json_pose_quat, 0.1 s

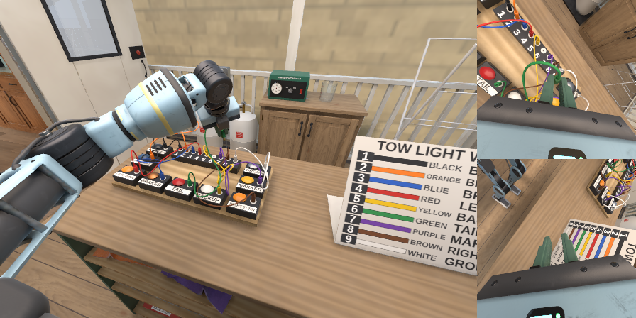R 420 -347 1112, 10 58 -81, 57 63 52, 21. L 699 241 1076, 50 13 -86, 56 -80 21, 12. Base. Head 17 35. Camera 182 26 1362, 78 24 -58, 30 -96 0
{"right": {"position": [0.420, -0.347, 1.112], "rotation": [0.047, -0.303, -0.902, -0.306], "gripper": 0.021}, "left": {"position": [0.699, 0.241, 1.076], "rotation": [0.023, 0.911, 0.316, 0.265], "gripper": 0.012}, "base": [0.000, 0.000, 0.000], "head": [0.300, 0.619]}

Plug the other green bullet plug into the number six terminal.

{"right": {"position": [0.421, -0.347, 1.112]}, "left": {"position": [0.740, 0.284, 1.045], "rotation": [-0.050, 0.901, 0.270, 0.337], "gripper": 0.000}}
